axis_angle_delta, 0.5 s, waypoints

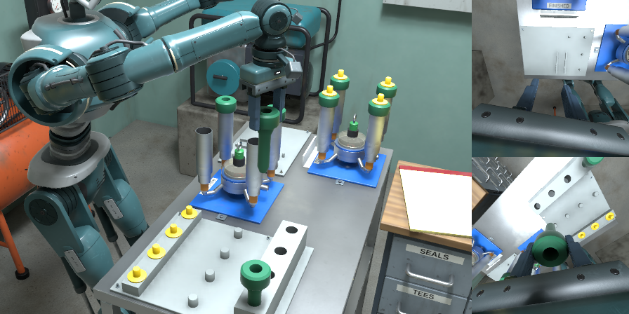R 545 -263 330, 1 -1 -100, -61 -79 0, 54. L 479 271 272, 1 -1 -100, -40 -92 0, 42. Base. Camera 650 -1209 783, -15 86 -49, 98 18 2

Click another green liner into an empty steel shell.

right position: -3.5 13.2 1.5; rotation: 0.05 0.04 1.00 5.9; gripper: 4.4
left position: 0.0 0.0 0.0
